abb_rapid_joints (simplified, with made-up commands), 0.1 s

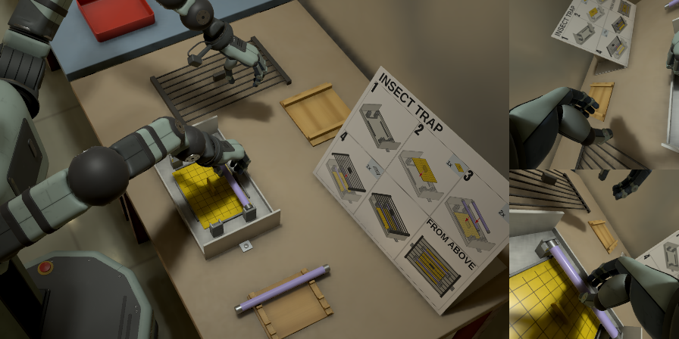R joints 124 -9 52 91 30 2 -22, 498 128 54, 0 0 -100, 79 61 -1, 22, tips 13 22 105, 18 57 105, 3 57 105, -11 57 102. L joints 150 48 31 108 44 -4 -41, 533 303 151, -1 0 -100, -100 7 1, 41, tips 12 -13 105, 18 -66 105, 3 -66 105, -11 -66 102. Torso joints 632. Base. Camera 565 -700 1204, 0 58 -81, 100 1 0
T_ROB_R: MoveAbsJ [123.6,-9.1,51.5,90.9,29.9,1.6,-21.8], v10, fine, tool0;
T_ROB_R: g_MoveTo 22.2;
T_ROB_R: Set_thumb [12.5,22.1,105.0];
T_ROB_R: Set_index [17.5,56.9,105.2];
T_ROB_R: Set_middle [3.2,56.9,105.3];
T_ROB_R: Set_ring [-10.8,56.9,102.0];
T_ROB_L: MoveAbsJ [149.9,48.4,30.6,107.6,44.4,-4.4,-40.7], v10, fine, tool0;
T_ROB_L: g_MoveTo 40.5;
T_ROB_L: Set_thumb [12.4,-12.6,104.6];
T_ROB_L: Set_index [17.7,-65.8,105.1];
T_ROB_L: Set_middle [3.4,-65.7,105.0];
T_ROB_L: Set_ring [-10.6,-66.1,102.3];
Set_torso [631.6];
Set_base [0.0,0.0,0.0];

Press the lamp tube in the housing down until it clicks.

T_ROB_R: MoveAbsJ [122.6,-9.5,51.1,90.7,29.6,2.5,-21.7], v50, fine, tool0;
T_ROB_R: g_MoveTo 12.6;
T_ROB_R: Set_thumb [12.5,28.2,104.4];
T_ROB_R: Set_index [17.6,52.3,105.2];
T_ROB_R: Set_middle [3.2,52.6,105.3];
T_ROB_R: Set_ring [-10.8,52.8,102.0];
T_ROB_L: MoveAbsJ [149.8,48.4,30.6,107.5,44.4,-4.4,-40.7], v10, fine, tool0;
T_ROB_L: g_MoveTo 41.0;
T_ROB_L: Set_thumb [12.7,-12.0,104.7];
T_ROB_L: Set_middle [3.5,-66.4,105.2];
T_ROB_L: Set_ring [-10.5,-66.3,102.3];
Set_base [0.1,-0.2,0.0];
